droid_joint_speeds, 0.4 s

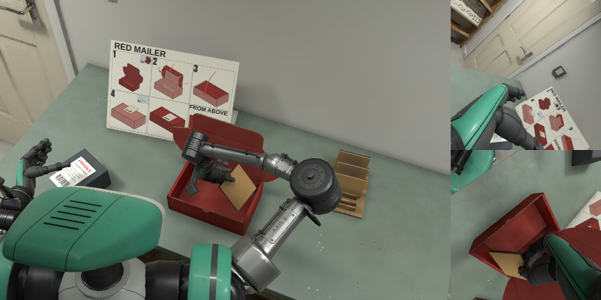R joints -50 135 56 117 82 -78 -12, 463 -230 144, 14 -78 -61, 34 62 -71, 2, tips 16 37 125, 21 55 126, 4 54 125, -13 51 121, -27 51 109. L joints -16 19 18 144 34 -37 91, 468 240 222, 69 -72 -1, -72 -68 14, 96, tips 15 12 123, 21 -106 124, 4 -106 125, -13 -107 122, -28 -104 102. Torso joints 236. Base. Camera -342 -224 1280, 63 0 -78, 4 -100 3

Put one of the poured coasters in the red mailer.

[-0.07, 0.18, 0.03, -0.15, 0.09, 0.02, -0.20, 1.00, 0.000, 0.000, 0.000, 0.000, 0.000, 0.000, 0.000, 0.000, 0.000, 0.000, 0.000, 0.000, 0.000, 0.000, 0.000, 0.00, 0.00, 0.00, 0.00, 0.00, 0.00, 0.00, 0.00, 0.000, 0.000, 0.000, 0.000, 0.000, 0.000, 0.000, 0.000, 0.000, 0.000, 0.000, 0.000, 0.000, 0.000, 0.000, 0.000, 0.000, 0.000, 0.000]
